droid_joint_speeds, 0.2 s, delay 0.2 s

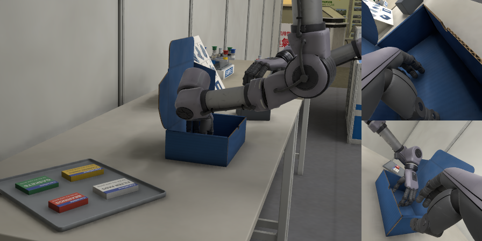R joints -40 33 105 -71 51 73, 230 -190 972, 20 46 -87, 36 79 50, 31, tips 15 24 125, 23 70 126, 5 69 126, -13 69 122, -33 71 110. L joints -14 -5 90 -146 68 94, 303 37 837, 1 0 -100, -28 96 -1, 77, tips 16 -1 124, 25 -93 126, 5 -93 125, -15 -93 122, -37 -90 109. Torso joints 616. Base. Camera -268 1232 1242, 46 -85 -24, -88 -48 3

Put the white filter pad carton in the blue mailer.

[0.00, -0.01, 0.00, -0.01, 0.01, 0.00, 0.68, 0.000, 0.000, 0.000, 0.000, 0.000, 0.000, 0.000, 0.000, 0.000, 0.000, 0.000, 0.000, 0.000, 0.000, 0.000, -0.04, 0.25, 0.70, 0.15, 0.58, 0.34, 0.07, 0.000, 0.000, 0.000, 0.000, 0.000, 0.000, 0.000, 0.000, 0.000, 0.000, 0.000, 0.000, 0.000, 0.000, 0.000, 0.001, 0.000, 0.000, 0.00]
